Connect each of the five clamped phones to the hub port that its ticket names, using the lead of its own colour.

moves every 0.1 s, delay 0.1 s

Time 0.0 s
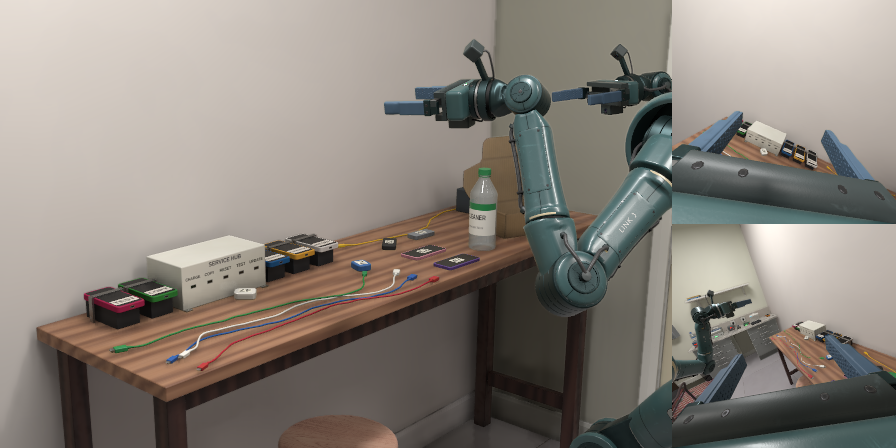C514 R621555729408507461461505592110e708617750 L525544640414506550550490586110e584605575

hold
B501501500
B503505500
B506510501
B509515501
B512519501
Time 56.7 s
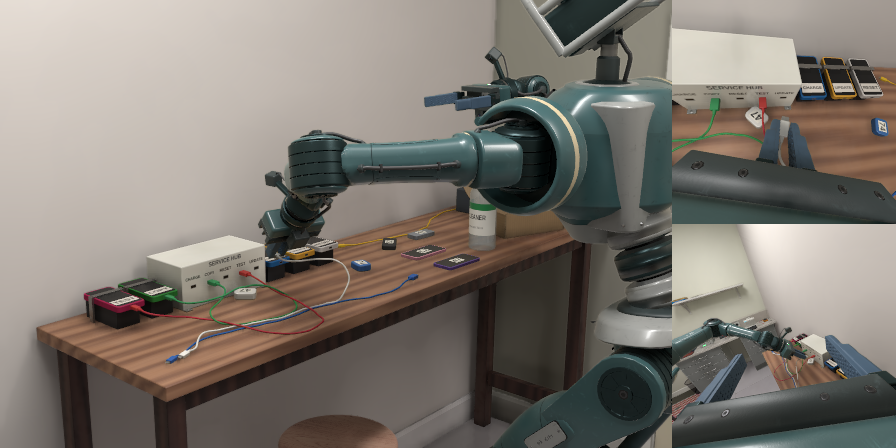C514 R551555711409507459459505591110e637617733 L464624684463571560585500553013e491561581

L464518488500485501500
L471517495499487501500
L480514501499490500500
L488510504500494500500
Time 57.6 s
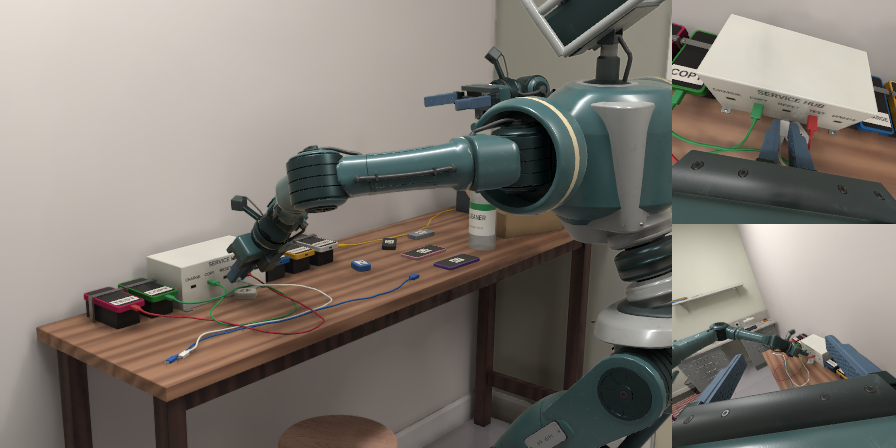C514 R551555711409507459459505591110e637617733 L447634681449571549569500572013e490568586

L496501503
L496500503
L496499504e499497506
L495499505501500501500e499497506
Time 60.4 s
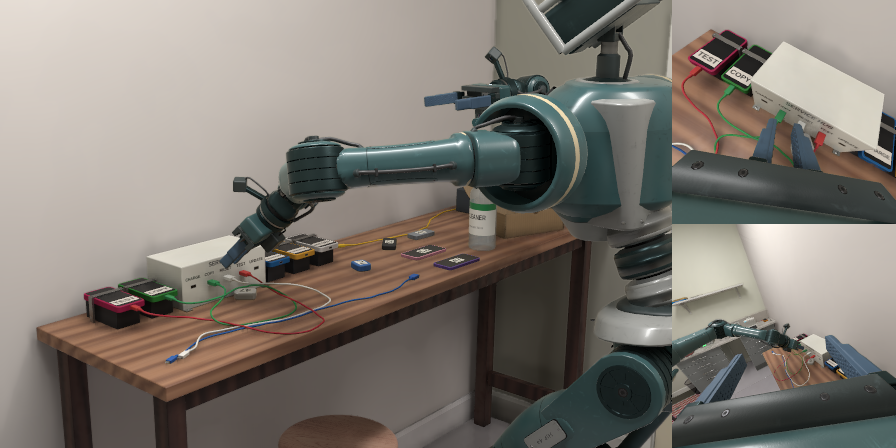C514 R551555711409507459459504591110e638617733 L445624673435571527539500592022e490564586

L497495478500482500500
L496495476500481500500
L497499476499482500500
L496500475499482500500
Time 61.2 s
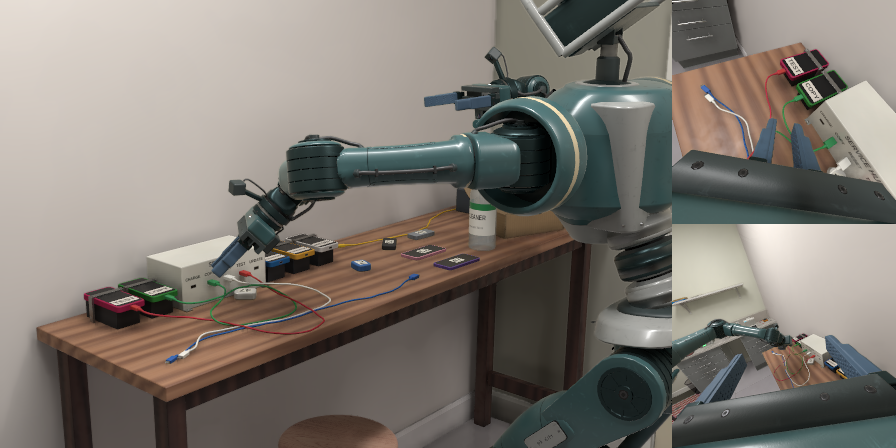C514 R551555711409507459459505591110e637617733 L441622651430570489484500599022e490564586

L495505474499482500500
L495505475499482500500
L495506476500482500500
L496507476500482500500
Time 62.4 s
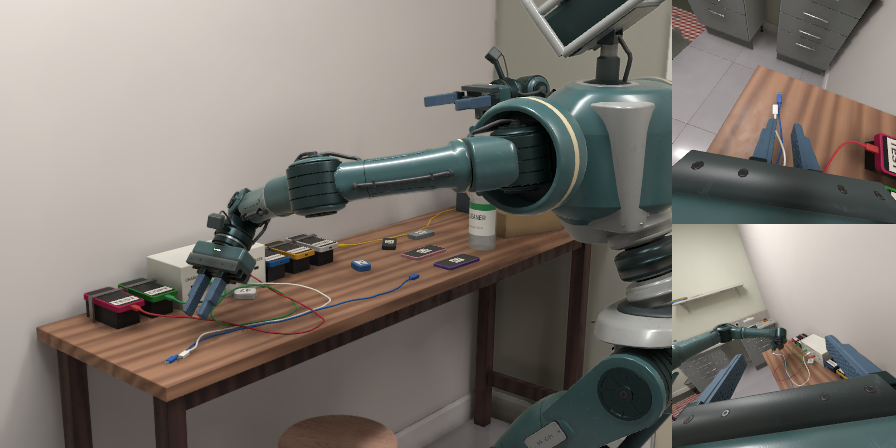C514 R551555711409507459459505591110e637617733 L436634622462571440415500553022e490571591

L499511492500486501500
L500509495500489501500
L499505497500493500500
hold
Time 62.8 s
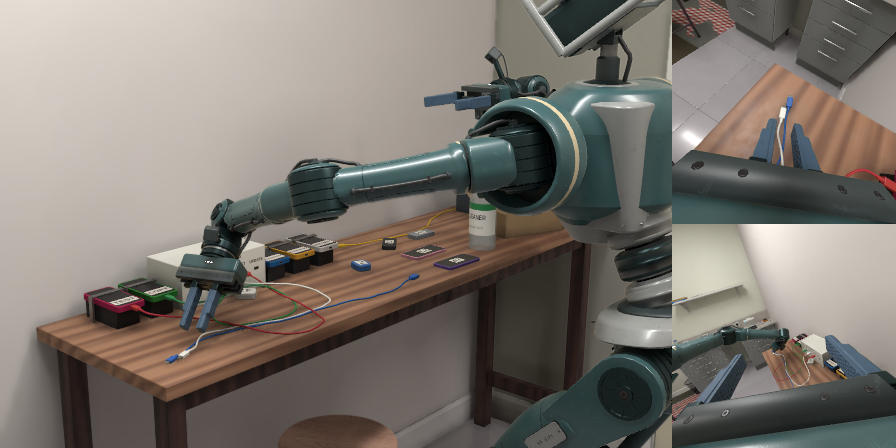C514 R551555711409507459459505591110e637617733 L435638618474571434407500536022e491575596

L500501500500499500500
hold
hold
L500500488500502500500
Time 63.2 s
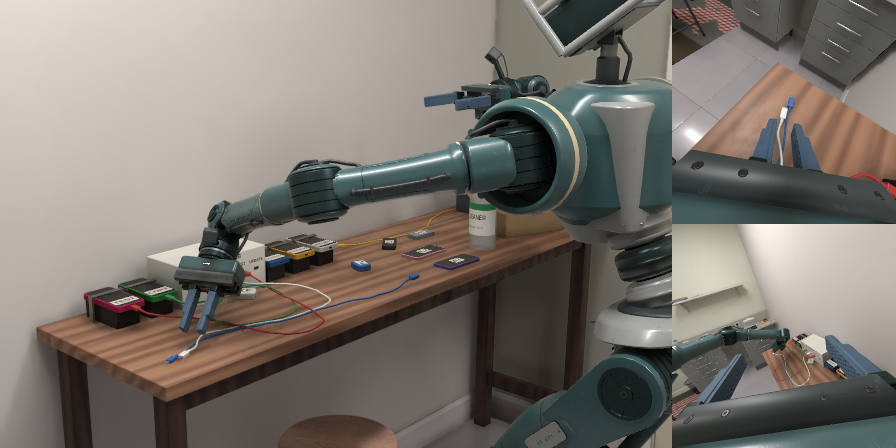C514 R551555711409507459459505591110e637617733 L435638618476571434406500534022e491575598

L500502477500503500500
L500507475500503500500
L501511481500504500500
L500511490
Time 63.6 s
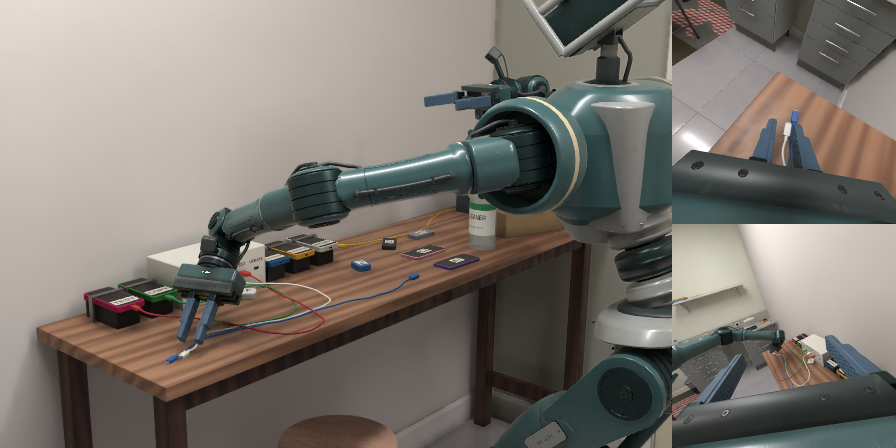C514 R551555711409507459459505591110e637617733 L435640610473571435407500538022e491575590

L501508496e500500499
L503504499e499498501
L505501498
L508501496
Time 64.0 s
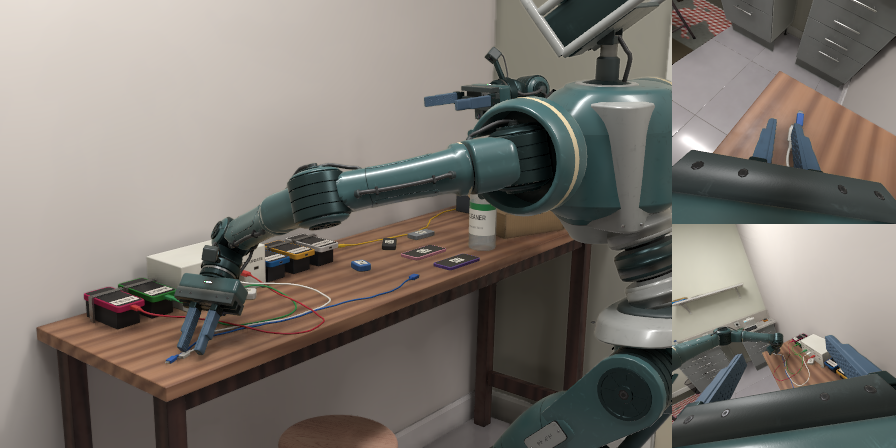C514 R551555711409507459459505591110e637617733 L436643608472571435408500539022e491575587

L510500495
L508500496
L506500498
L503497499
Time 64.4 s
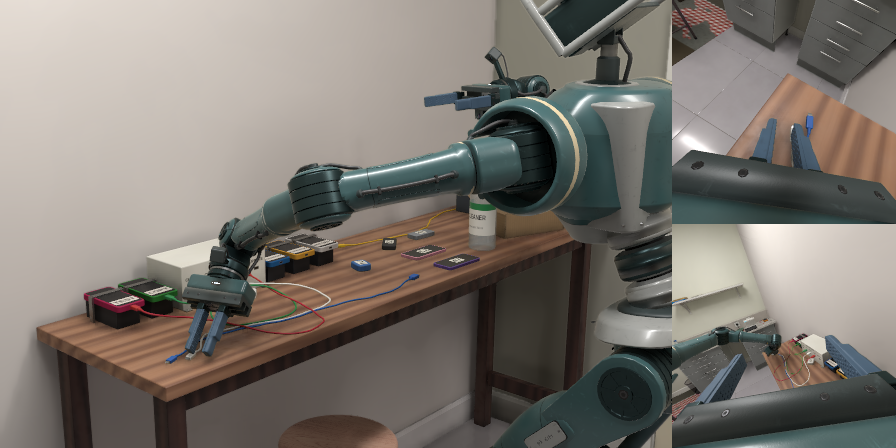C514 R551555711409507459459505591110e637617733 L439643606472571435408499539022e491574584

L501493501
L499490509
L498489517
L499490519
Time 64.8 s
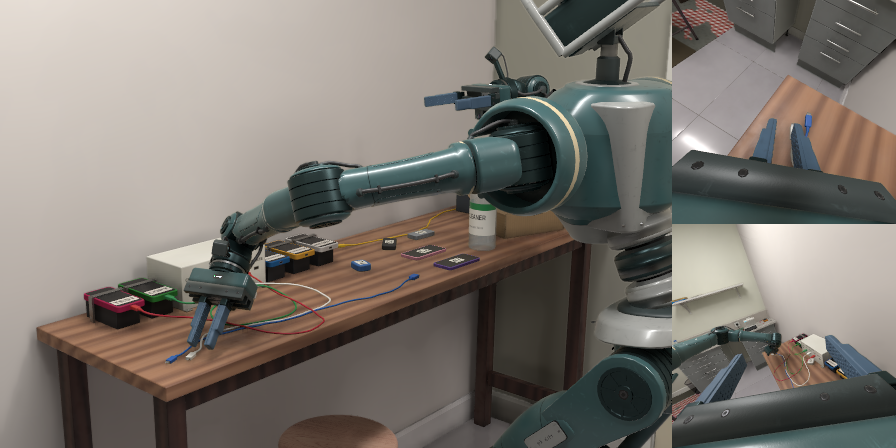C514 R551555711409507459459505591110e637617733 L440640609472571435408500539022e491573584

L500493515
L499497508
hold
hold
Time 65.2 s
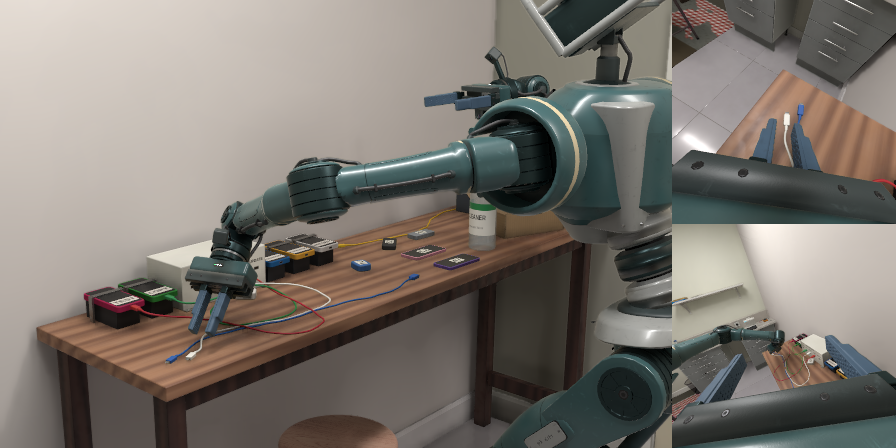C514 R551555711409507459459505591110e637617733 L440638614472571435408500539022e491573589

hold
L495504492500497500496
L490509485500494500500
L491514487500493500500
L495516493500494500500
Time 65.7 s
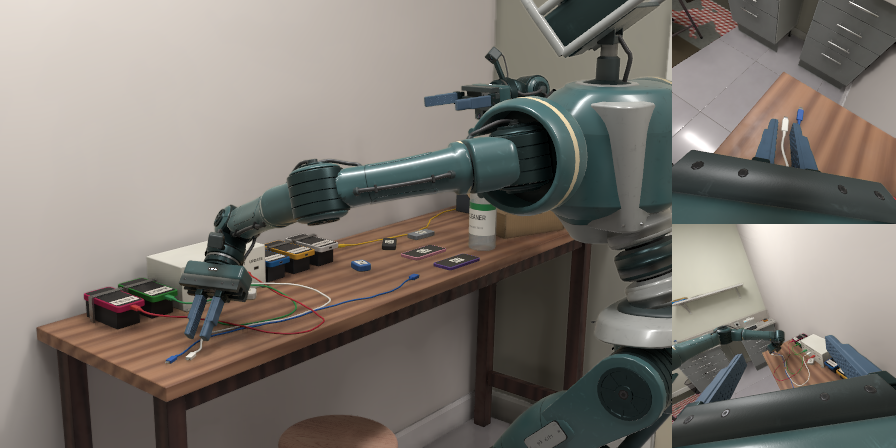C514 R551555711409507459459505591110e637617733 L437639611475571434406500535018e491574589

L498513497
L500509499500499500500
L500504500
hold
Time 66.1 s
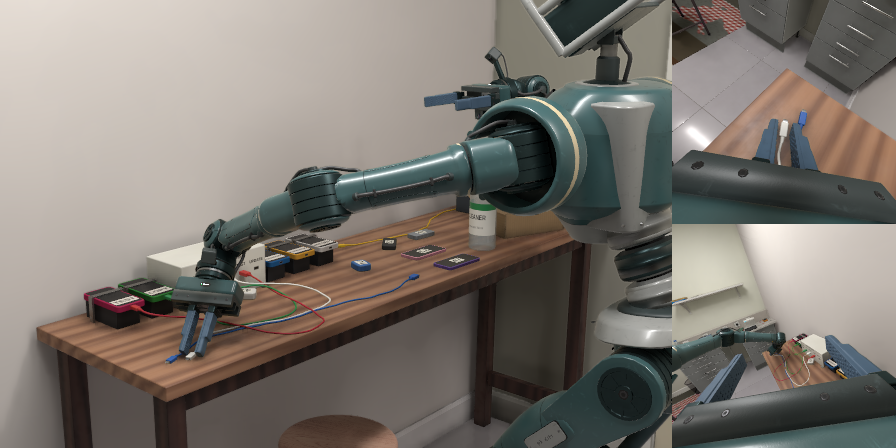C514 R551555711409507459459505591110e637617733 L436645609479571432404500529018e491577592

hold
L500502500500500499482
hold
hold
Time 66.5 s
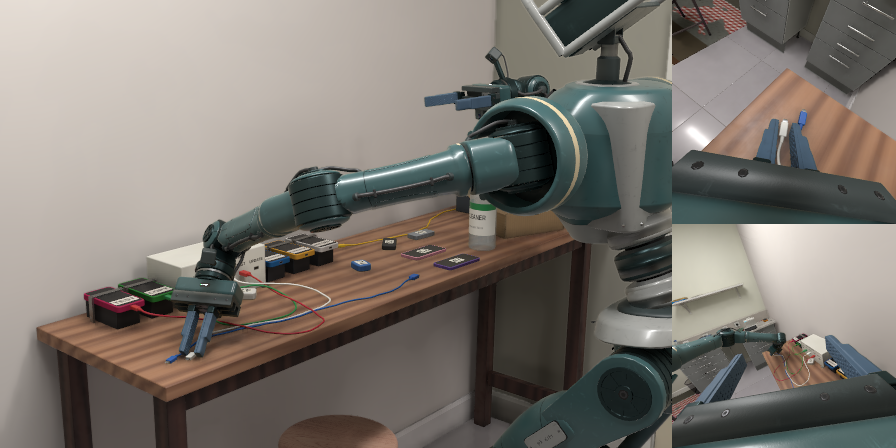C514 R551555711409507459459505591110e637617733 L436645609479571432404500529012e491577593

hold
hold
hold
L501494502500501499500
L501486506500502499500
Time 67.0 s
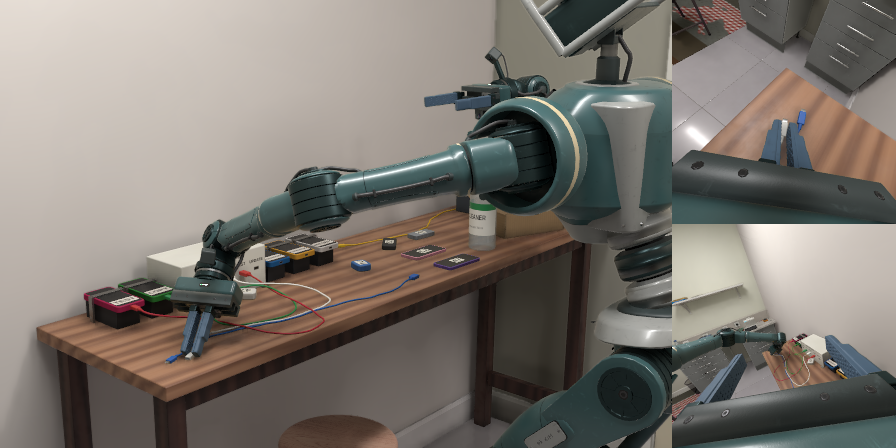C514 R551555711409507459459505591110e637617733 L436645609479571432404500529009e491577593

L501481510500507500500
L502481514500513500500
L504482518500516500500
L507484524500518500500
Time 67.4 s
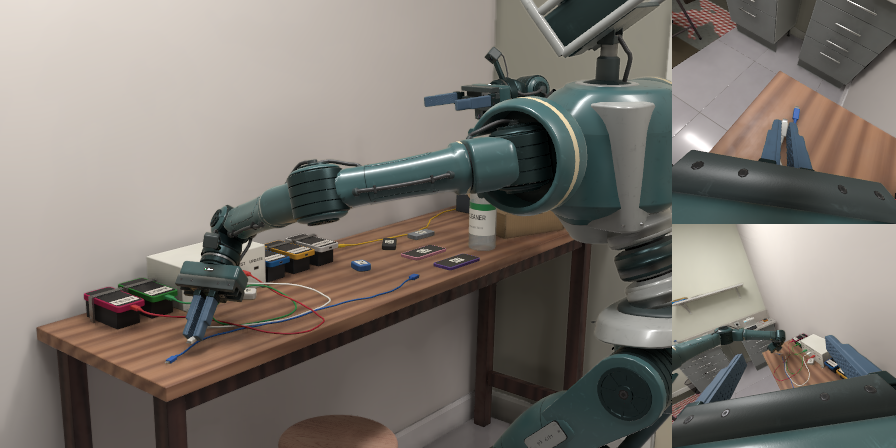C514 R551555711409507459459505591110e637617733 L436638613472571435408500540009e491573590

L510485528500518500500
L513487531500518500500
L516489535501518500500
L519491538501518500500e498492509
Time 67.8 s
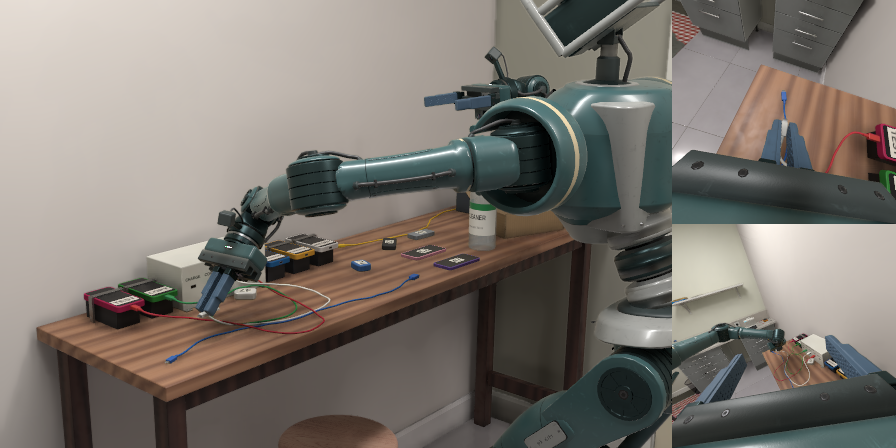C514 R551555711409507459459505591110e637617733 L441631625455570445423500563009e490570588

L520492540500518499500e498493514
L522493542500518499500
L524495544500517500500
L524497544500517500500
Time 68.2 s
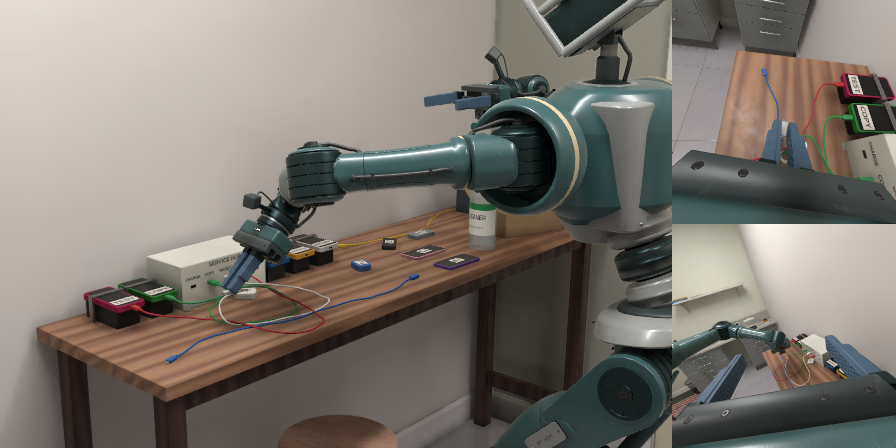C514 R551555711409507459459505591110e637617733 L450627643442571460443500582009e490568593

L525498544500517500500
L526499544501516500500
L527500545501516499500
L527501545500516499500e503497527
